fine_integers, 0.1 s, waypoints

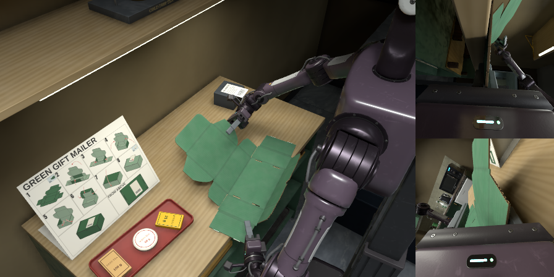R 559 -187 94, 14 97 -19, 60 -23 -76, 66. L 309 110 3, 57 -82 0, 0 0 100, 3. Base. Camera 64 793 1076, 37 -63 -68, -87 -50 -1
55902,-18716,9438,-17329,-4787,-5976,6605,30908,11013,344,15193,4772,4736,262,0,0,0

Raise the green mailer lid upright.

52828,-18556,12798,-15914,-7472,-7540,3493,30901,10924,338,15181,4780,4718,12,-21,22,0
